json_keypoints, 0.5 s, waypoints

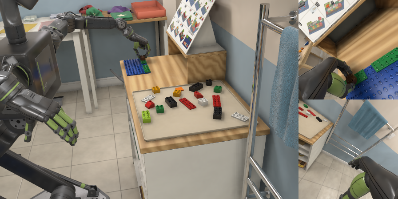R 240 -440 243, 0 0 -100, 100 0 0, 96, tips 15 -12 123, 21 106 124, 4 106 125, -13 107 122, -28 104 102. L 417 660 40, 1 1 -100, -98 -20 -1, 23, tips 16 -29 124, 24 -66 125, 6 -66 125, -10 -43 56, -22 -42 50. Base. Camera 521 -1094 679, -4 88 -47, 100 1 -6
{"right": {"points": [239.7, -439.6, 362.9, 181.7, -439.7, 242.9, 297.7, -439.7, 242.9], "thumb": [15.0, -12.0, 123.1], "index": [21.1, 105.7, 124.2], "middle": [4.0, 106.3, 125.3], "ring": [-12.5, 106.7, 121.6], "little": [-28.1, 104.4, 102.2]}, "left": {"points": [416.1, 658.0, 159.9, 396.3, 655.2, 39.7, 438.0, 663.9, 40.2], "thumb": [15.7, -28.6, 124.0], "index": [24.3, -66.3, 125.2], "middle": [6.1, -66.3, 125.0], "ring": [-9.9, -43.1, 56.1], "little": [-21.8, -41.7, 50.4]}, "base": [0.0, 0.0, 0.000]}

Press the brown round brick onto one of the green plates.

{"right": {"points": [239.9, -440.6, 362.5, 181.7, -440.7, 242.6, 297.7, -440.7, 242.4]}, "left": {"points": [415.7, 657.4, 145.4, 403.6, 656.2, 25.2, 430.2, 661.8, 25.6], "thumb": [19.5, -68.1, 105.0], "index": [21.2, -44.8, 117.1], "middle": [5.3, -45.3, 115.1], "ring": [-10.0, -43.3, 56.1], "little": [-21.5, -41.7, 50.3]}}
